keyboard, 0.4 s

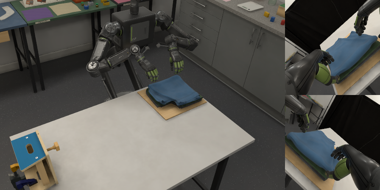R 124 1198 1721, 22 97 -13, 70 -25 -66, 51, tips 15 14 125, 21 80 125, 4 80 125, -13 81 121, -28 83 109. L 280 1201 1827, 5 97 -23, -35 23 91, 51, tips 15 -14 125, 21 -80 125, 4 -80 125, -13 -80 122, -27 -83 109. Base. Camera 1315, 3 62 79, 100 -5 0

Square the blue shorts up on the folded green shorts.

R> a3 r27 s7 i1 q1 j1 z9 thumb 0 -4 0 index 0 4 0 middle 0 4 0 ring 0 4 0 little 0 3 0 L> d8 r26 s1 i1 e2 j1 z9 thumb 0 4 0 index 0 -3 0 middle 0 -3 0 ring 0 -3 0 little 0 -3 0
